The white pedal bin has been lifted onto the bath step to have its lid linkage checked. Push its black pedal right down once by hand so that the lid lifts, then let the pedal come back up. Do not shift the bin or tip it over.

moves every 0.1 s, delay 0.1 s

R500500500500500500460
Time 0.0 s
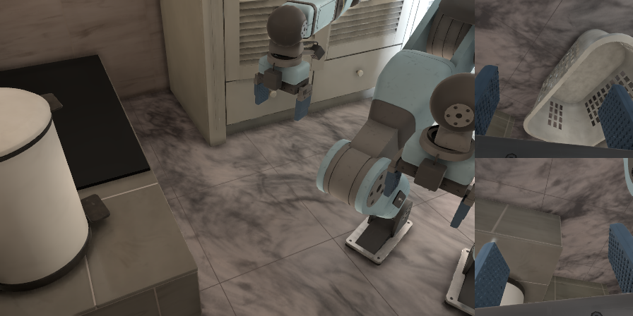C538 R522613440500600500577500436094e570573528 L572611363500600500577500436094e660573316

R494502500499500500460 L499500500
R484506500499501501460 L498500498
R472510500498502503460 L497500497
R463513500497502503460 L497500496
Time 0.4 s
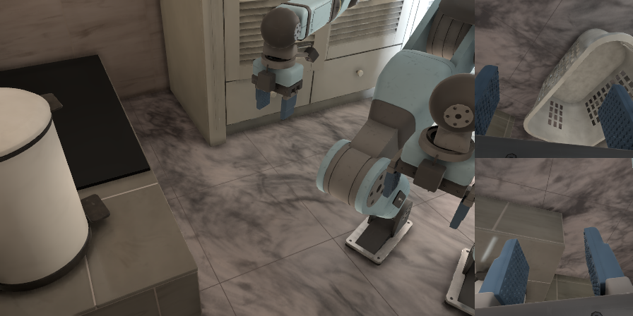C538 R515616440498600498576500435045e568573527 L571611363500600500577500436094e659572316

R457514500497502503460 L496500495
R454515499497503504477 L496500495
R453516499496503504500 L496500495
R453517500496503504500 L495500494
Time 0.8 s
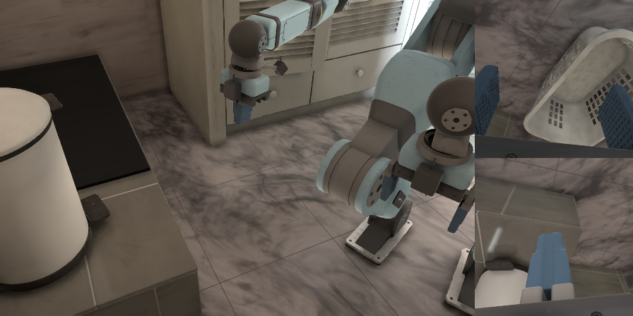C538 R496623440493600493573501432000e559576523 L570611360500600500577500436094e659572315

R453516500496503504500 L495500494
R453516500496503505500 L495500494
R452516500496503505500 L495500494
R453516500497503504500 L496500495
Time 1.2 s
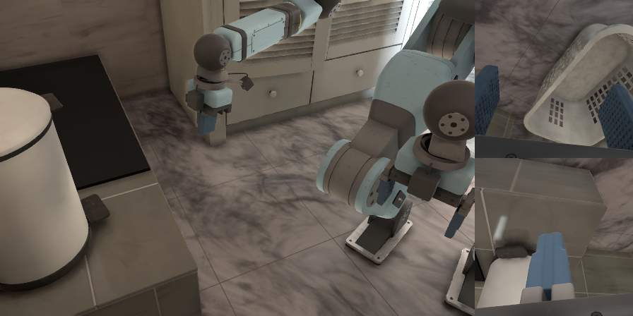C538 R475630440487598488570501429000e550578517 L567611358500600500577500436094e657571315

R453516500497503504500 L496500495
R453516500496502504500 L496500495
R453516500496502504500 L496500495
R453516500497503504500 L495500495
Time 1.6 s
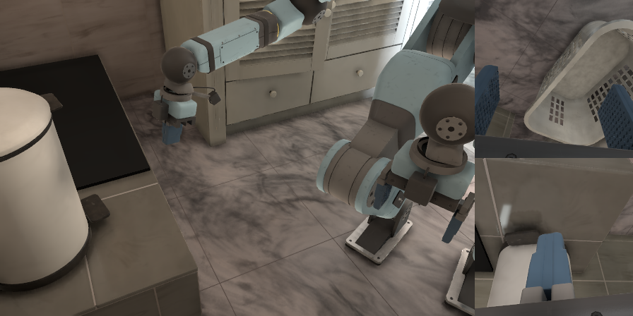C538 R454637440481597483567500426000e540579510 L566611356500600500577500436094e656571314

R453516500497503504500 L495500494
R452516500496503504500 L495500494
R455515500496503504500 L496500495
R460514500497502504500 L496500495
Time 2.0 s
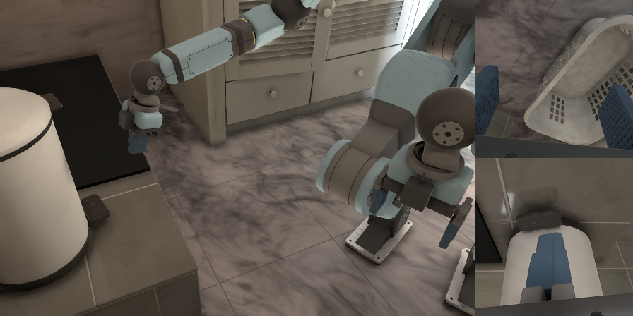C538 R433644440475594479564500423000e528579500 L564611353500600500577500436094e655570314

R468512500498502503500 L497500496
R476509500498502503500 L498500497
R485505499
L499500499
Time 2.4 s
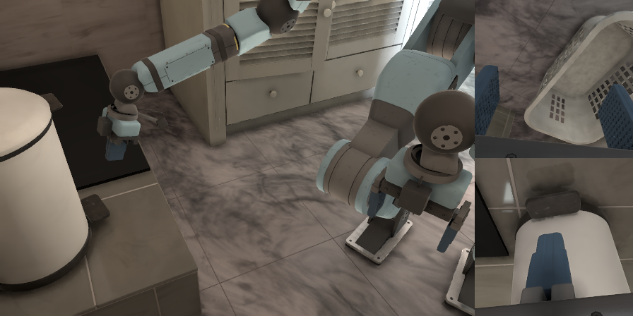C538 R422648439471593477562500422000e521578494 L563611352500600500577500436094e655570313

hold
hold
hold
R500503501e502504498 L500503501
R500509501e501511498 L500509501e499508498
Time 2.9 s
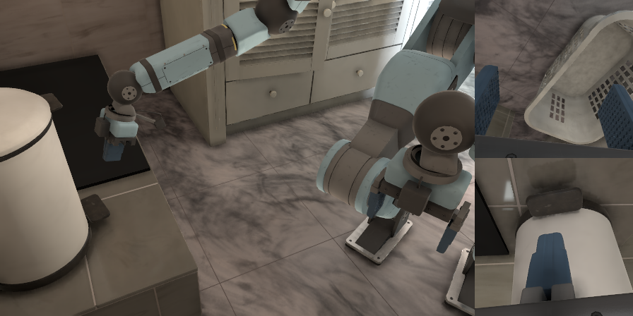C538 R422648439470593477562500422000e522579493 L562611352500600500577500436094e655570313

R500518500e500518499 L500517500e499516498
R500524499e500521499 L500523499e500521500
R500526499e500521498 L500526500e501522501
R500523500e500520499 L500523500e501521501
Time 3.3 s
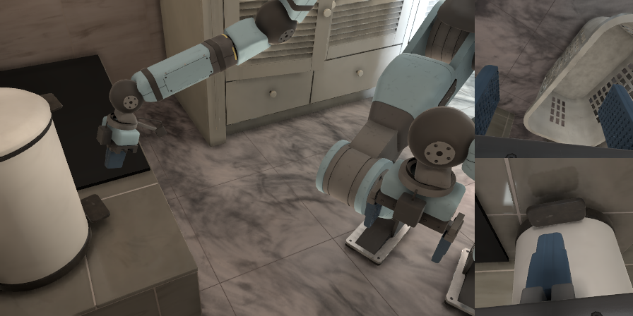C538 R422658439471593477562500422000e522587493 L562621352500600500577500436094e655578313

R500519500e500520500 L500520500e500520500
R500514500e501520502 L500515500e499519498
R500507500e501513503 L500507500e499512498
hold
